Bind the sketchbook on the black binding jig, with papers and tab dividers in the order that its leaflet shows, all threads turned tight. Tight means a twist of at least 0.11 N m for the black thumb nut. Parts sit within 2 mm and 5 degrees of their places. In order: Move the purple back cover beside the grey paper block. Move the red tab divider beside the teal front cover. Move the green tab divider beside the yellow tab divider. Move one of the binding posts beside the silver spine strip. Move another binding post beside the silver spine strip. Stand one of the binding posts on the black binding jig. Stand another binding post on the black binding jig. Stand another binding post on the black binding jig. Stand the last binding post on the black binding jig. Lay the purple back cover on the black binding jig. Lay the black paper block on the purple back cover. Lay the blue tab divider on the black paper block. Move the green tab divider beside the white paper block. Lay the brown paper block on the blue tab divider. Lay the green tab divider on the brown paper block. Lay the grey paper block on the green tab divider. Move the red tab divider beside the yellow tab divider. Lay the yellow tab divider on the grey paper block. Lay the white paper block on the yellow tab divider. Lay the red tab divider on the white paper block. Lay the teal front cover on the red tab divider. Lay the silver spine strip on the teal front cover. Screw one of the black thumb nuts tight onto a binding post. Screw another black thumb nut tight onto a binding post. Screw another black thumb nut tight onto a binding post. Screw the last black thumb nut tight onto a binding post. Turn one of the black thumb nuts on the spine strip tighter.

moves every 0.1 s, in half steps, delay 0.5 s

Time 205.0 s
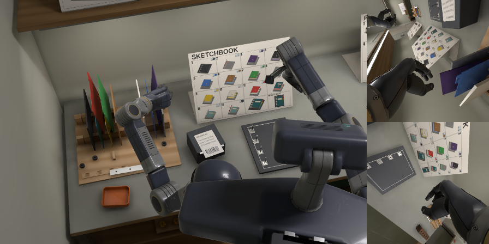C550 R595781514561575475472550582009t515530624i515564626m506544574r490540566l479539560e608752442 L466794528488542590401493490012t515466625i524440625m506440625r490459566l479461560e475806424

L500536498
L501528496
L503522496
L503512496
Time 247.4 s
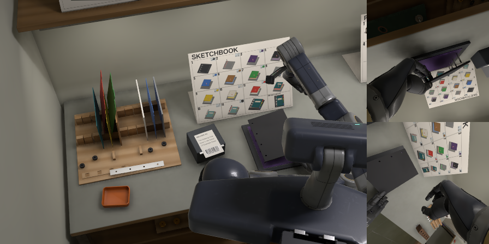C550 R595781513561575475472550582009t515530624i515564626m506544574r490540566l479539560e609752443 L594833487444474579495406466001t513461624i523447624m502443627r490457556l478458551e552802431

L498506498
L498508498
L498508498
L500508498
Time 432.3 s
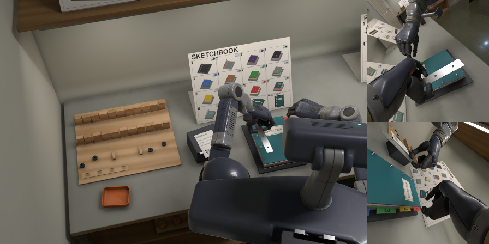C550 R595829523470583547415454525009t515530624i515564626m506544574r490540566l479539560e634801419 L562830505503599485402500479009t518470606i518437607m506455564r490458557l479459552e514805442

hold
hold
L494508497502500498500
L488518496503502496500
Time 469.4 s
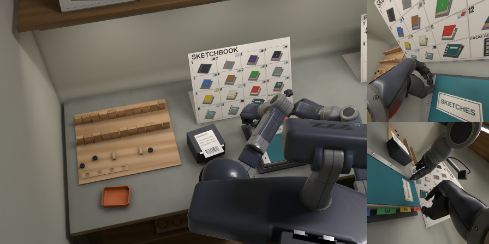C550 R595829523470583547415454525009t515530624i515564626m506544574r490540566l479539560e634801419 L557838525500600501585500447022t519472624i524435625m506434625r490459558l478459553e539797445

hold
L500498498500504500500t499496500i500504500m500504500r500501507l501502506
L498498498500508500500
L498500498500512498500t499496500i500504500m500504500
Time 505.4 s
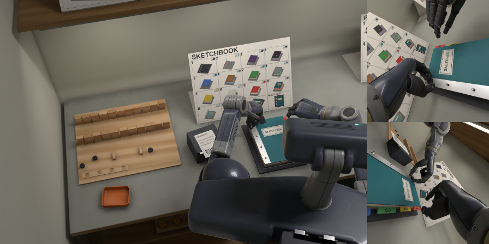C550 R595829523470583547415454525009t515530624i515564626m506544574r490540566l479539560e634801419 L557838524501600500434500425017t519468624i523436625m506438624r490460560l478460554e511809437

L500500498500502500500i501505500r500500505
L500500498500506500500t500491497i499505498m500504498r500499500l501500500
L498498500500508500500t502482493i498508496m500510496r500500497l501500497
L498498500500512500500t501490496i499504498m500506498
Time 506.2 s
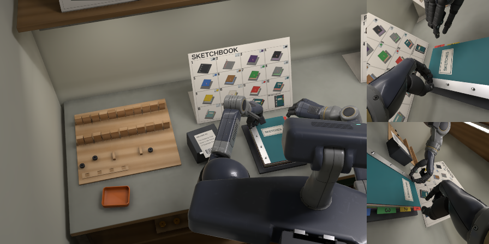C550 R595829523470583547415454525009t515530624i515564626m506544574r490540566l479539560e634801419 L557838524500600500432500427013t516466624i524439625m506437625r490459565l479461559e510809437

L500496498500582500500t498483494i498510497m500507497r500500497l500500498
L500496498502552498500t496484494l500500498
Lt494484494m500505498r500499497
Lt493483493i499511496m500505498l500499499
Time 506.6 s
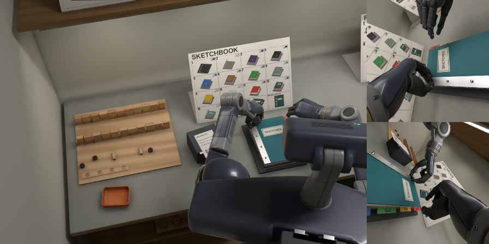C550 R595829523470583547415454525009t515530624i515564626m506544574r490540566l479539560e634801419 L556838524500600500415500448012t518465623i524438625m506439624r490460561l479461555e509804444

L499496496500500500500t493481492i499512495m500506497l500499499
Lt493479491i498513495m500507497r499499499
Lt496484494i498509497m500506498
Lt498495498i499503499m500502499r500499500
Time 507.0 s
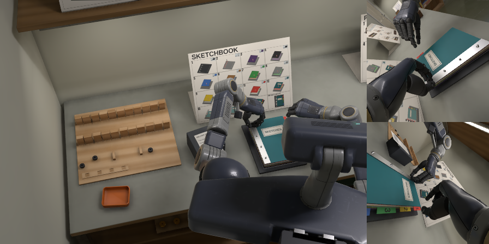C550 R595829523470583547415455525009t515530624i515564626m506544574r490540566l479539560e634801419 L556838524500600500400500492010t522464623i523438625m506440624r490460558l479460553e510795452

Lt500501500i500499500m500499500r501501500
Lt500502500i500497500m500498500
Lt500503500i500497500m500497500
Lt500504500i500496500m500496500
Lt496507500i500496500m501494500r500501502l500501504
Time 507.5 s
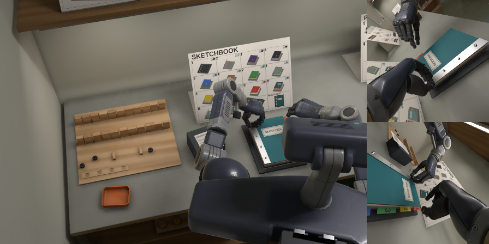C550 R595829523470583547415454525009t515530624i515564626m506544574r490540566l479539560e634801419 L556838524500600500400500492010t521464623i524439625m506440624r490458557l479459552e510795452

Lt495507501m501496501r499501506l500501503
Lt495505501i500498501r499500505l500501506
Lt496503501m500499501r499500503
Li500499500r500500502l500501504
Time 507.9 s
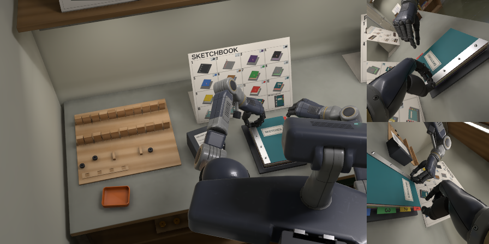C550 R595829523470583547415454525009t515530624i515564626m506544574r490540566l479539560e634801419 L556838524500600500400500492016t522467623i524436625m506437624r491459557l479459551e510795452

Lr500500502l500500502
Lr500500502
Lr500500502l501500501
L500496498r500500502
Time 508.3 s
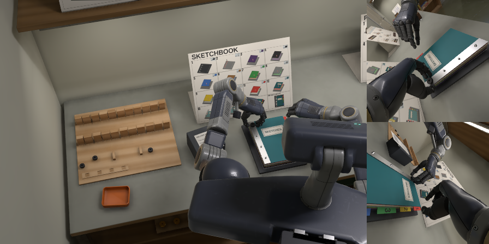C550 R595829523470583547415454525009t515530624i515564626m506544574r490540566l479539560e634801419 L556838524500600500400500492027t517474624i524432625m506432625r490460562l478461556e510795452

L500484498
L501466496
L498444498
L492432497500498500500e488480514
L461442490500488500500
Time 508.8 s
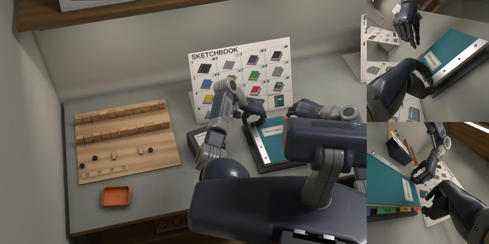C550 R595829523470583547415454525009t515530624i515564626m506544574r490540566l479539560e634801419 L556838524500600500400500492029t515475624i524431625m506432625r490460565l479461560e510795452

L426462482500478500500
L402480478498472500500
L394490479498470500500
L394494479500470500500
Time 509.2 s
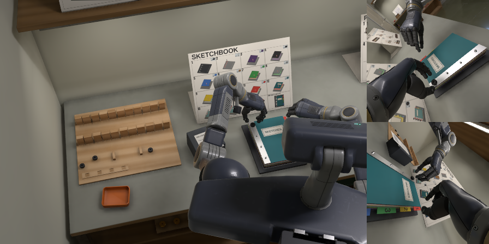C550 R595829523470583547415454525009t515530624i515564626m506544574r490540566l479539560e634801419 L556827524500600500400500491029t515475624i524431625m506431625r490460566l479461560e509793453

L396494479500470502500
L396496479500468502500
L396498479500468500500
L394500477498470500500
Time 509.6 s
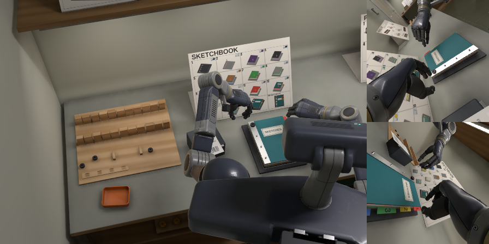C550 R595829523470583547415454525009t515530624i515564626m506544574r490540566l479539560e634801419 L536822521501600500404501472029t515475624i524431625m506431625r490460566l479461560e499799446

L394500479498470502500
L396502479500470502500
L396504479500468500500e472504473
L396504479500468500500e472502475
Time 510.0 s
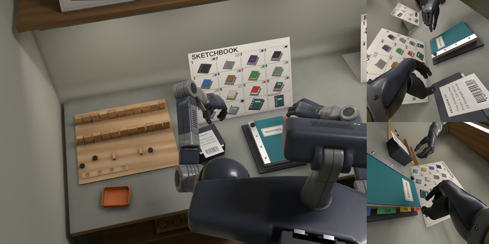C550 R595829523470583547415454525009t515530624i515564626m506544574r490540566l479539560e634801419 L513821517500600501414501449029t515475624i524431625m506431625r490460566l479461560e492804438

L396504479500470502500
L396504477500470502500
L396504477500470500500
L396504479500468500500
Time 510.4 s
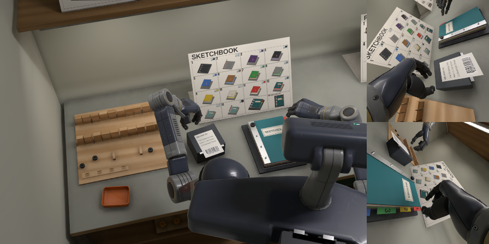C550 R595829523470583547415455525009t515530624i515564626m506544574r490540566l479539560e634801419 L489822513501600500428500431029t515475624i524431625m506431625r490460566l479461560e486805431

L396504479500468502500
L396504479500470502500
L396504479502470502500
L396502479502468502500
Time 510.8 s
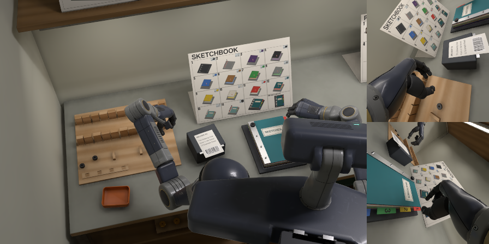C550 R595829523470583547415455525009t515530624i515564626m506544574r490540566l479539560e634801419 L465824508501600500446500416029t515475624i524431625m506431625r490460566l479461560e481805427

L396504477500468500500
L396504477500470500500
L396502479500470502500
L396502479500468502500
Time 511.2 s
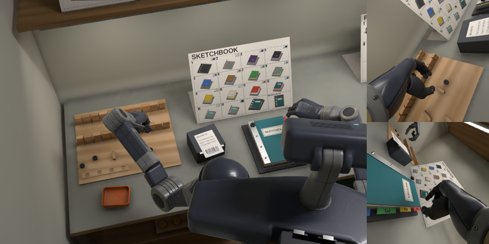C550 R595829523470583547415455525009t515530624i515564626m506544574r490540566l479539560e634801419 L442825504500600500468500405029t515475624i524431625m506431625r490460566l479461560e475802426

L400506480502468502500
L420522483502476502500
L445536487500484502500
L473538494500490502500
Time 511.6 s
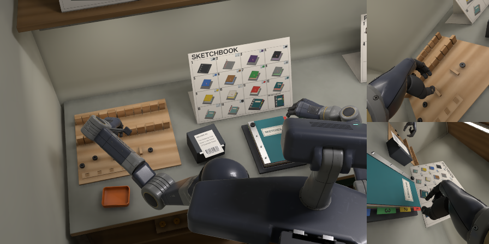C550 R595829523470583547415455525009t515530624i515564626m506544574r490540566l479539560e634801419 L418826500501600500491500400029t515475624i524431625m506431625r490460566l479461560e467795426

L492532497
L502518498
hold
hold
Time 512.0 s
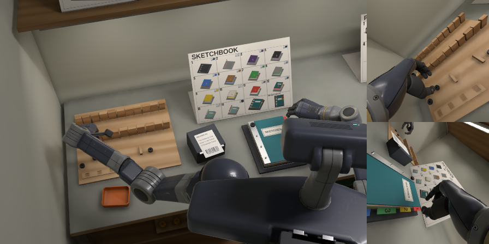C550 R595829523470583547415455525009t515530624i515564626m506544574r490540566l479539560e634801419 L400832497501600500510500400029t515475624i524431625m506431625r490460566l479461560e461788426

hold
hold
hold
hold
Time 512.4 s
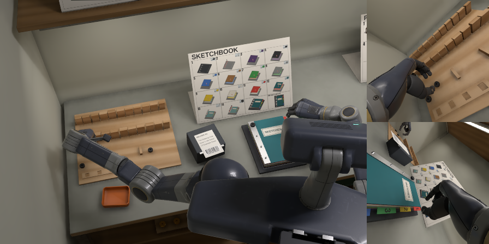C550 R595829523470583547415455525009t515530624i515564626m506544574r490540566l479539560e634801419 L399836497500600500512500401029t515475624i524431625m506431625r490460566l479461560e461788426

L505496497
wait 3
L500510498
L500524498
L503534496
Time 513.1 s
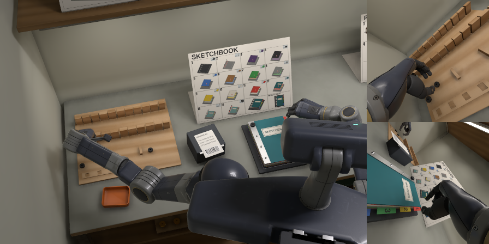C550 R595829523470583547415455525009t515530624i515564626m506544574r490540566l479539560e634801419 L399836497500600500511500401029t515475624i524431625m506431625r490460566l479461560e462789426

L503538496
L502534498
L500526498
L500514498
hold
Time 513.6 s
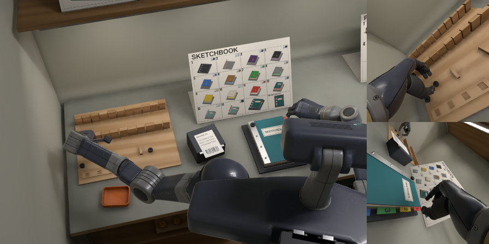C550 R595829523470583547415455525009t515530624i515564626m506544574r490540566l479539560e634801419 L399840497500600500511500401029t515475624i524431625m506431625r490460566l479461560e462789426

hold
L503496496
hold
hold
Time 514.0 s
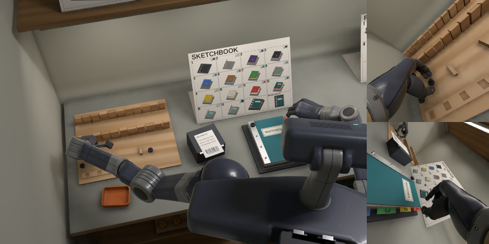C550 R595829523470583547415455525009t515530624i515564626m506544574r490540566l479539560e634801419 L399847497500600500511500401029t515475624i524431625m506431625r490460566l479461560e461788427

Lt500495500i500503500m500504500
Li500510500m500505500
Lt500495500i500504500m500505500
Lt500495500i500505500m500505500
